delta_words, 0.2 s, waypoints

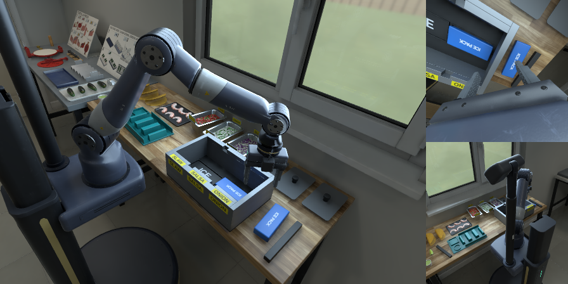R 181 557 574, -1 100 -1, 100 1 -7, 80. Base. Camera 1565, 3 59 81, 100 -6 0

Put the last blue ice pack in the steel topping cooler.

R right 30 near 30 cw 24 B500501500
